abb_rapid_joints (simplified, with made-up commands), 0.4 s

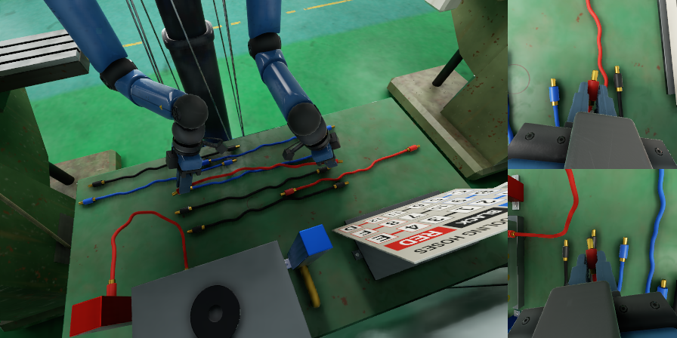R joints -35 -6 111 -30 -102 106, 406 -121 107, 29 -38 -88, -95 -25 -21, 16. L joints -1 -4 103 -30 -91 74, 437 319 74, 12 49 -86, 97 -25 -1, 15. Torso joints 806. Base. Camera 727 11 667, -49 11 -87, 28 96 -4
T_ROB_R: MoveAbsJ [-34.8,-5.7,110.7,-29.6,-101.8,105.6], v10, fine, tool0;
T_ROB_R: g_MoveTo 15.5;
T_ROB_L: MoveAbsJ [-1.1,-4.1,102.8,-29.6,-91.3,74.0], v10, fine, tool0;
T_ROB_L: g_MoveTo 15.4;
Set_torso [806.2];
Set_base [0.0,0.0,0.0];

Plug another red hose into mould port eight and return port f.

T_ROB_R: MoveAbsJ [-17.5,-17.2,126.9,-20.8,-87.6,79.4], v300, fine, tool0;
T_ROB_R: g_MoveTo 0.0;
T_ROB_L: MoveAbsJ [-15.3,-1.3,101.5,-29.4,-91.6,71.8], v300, fine, tool0;
T_ROB_L: g_MoveTo 0.0;
Set_base [-0.1,0.1,0.0];
